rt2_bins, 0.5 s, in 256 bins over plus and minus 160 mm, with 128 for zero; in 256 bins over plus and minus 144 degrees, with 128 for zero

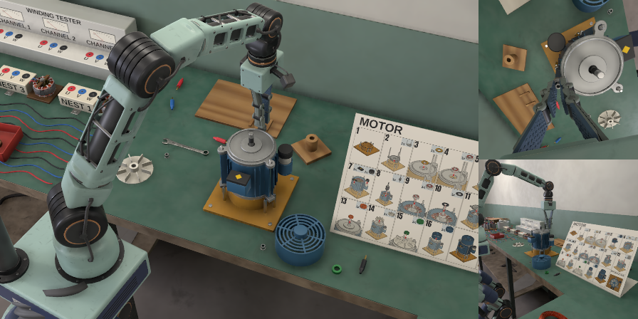R 514 -158 208, 1 0 -100, -100 3 -1, 9. Camera -557 -752 1358, 58 36 -73, 51 -86 -2

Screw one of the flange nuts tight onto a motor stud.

0 128 128 128 128 128 90 211
